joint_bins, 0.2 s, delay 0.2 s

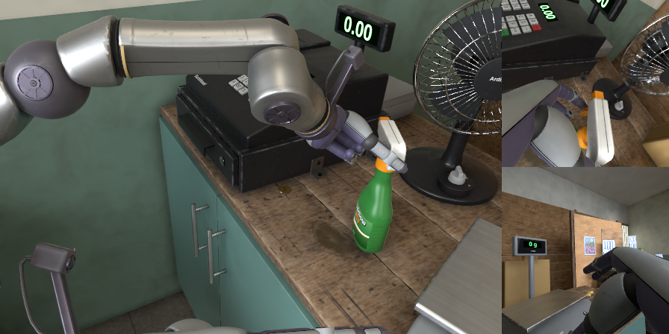R joints -26 11 143 49 -75 0, 478 -242 235, 84 9 -53, 43 -69 58, 106, tips 16 -12 136, 28 115 137, 6 116 138, -18 116 134. L joints -20 62 35 131 -49 -49, 793 6 180, 68 -50 -53, -33 -86 39, 48, tips 14 -2 137, 27 -102 138, 6 -31 81, -11 -28 71. Camera 356 -384 536, 37 73 -58, 90 -44 2

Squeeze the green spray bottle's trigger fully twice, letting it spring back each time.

128 128 128 128 128 128 255 128 128 128 128 128 128 128 128 128 128 128 128 128 128 129 131 128 128 89 129 111 129 127 144 128 128 127 130 128 128 130
